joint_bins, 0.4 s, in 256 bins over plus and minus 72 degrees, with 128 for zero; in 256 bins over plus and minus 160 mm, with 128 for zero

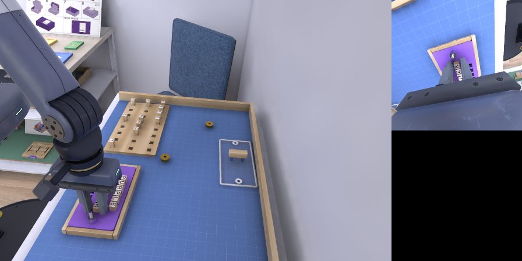R joints 22 50 90 0 40 -111, 481 -167 47, -1 0 -100, -100 0 1, 21. Torso joints 538. Base. Camera 689 -509 518, -4 80 -60, 100 8 5

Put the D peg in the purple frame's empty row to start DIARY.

118 120 130 128 134 138 48 128 128 128 128
